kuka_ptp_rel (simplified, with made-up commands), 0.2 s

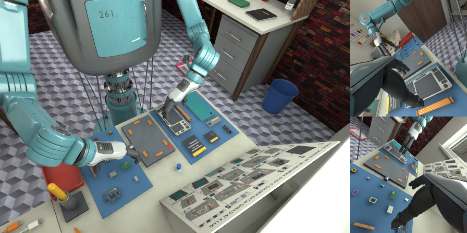R joints 30 25 -14 87 62 -87 -61, 478 -212 83, 0 0 -100, 24 97 0, 96, tips 15 -12 123, 21 106 124, 4 106 125. L joints 24 23 -34 108 54 -78 -40, 389 72 78, 0 -2 -100, -16 99 -2, 86, tips 15 4 124, 21 -97 126, 4 -97 125. Torso joints 319. Base. Camera 761 -257 641, -47 42 -77, 58 81 9

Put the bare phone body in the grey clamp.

R: PTP_REL {A1 2.84, A2 -0.63, A3 -2.25, A4 -6.85, A5 1.84, A6 -0.70, A7 -8.36}
L: PTP_REL {A1 2.55, A2 -0.63, A3 -2.23, A4 -5.25, A5 4.38, A6 -0.53, A7 -8.60}
L: GRIP(86.2)
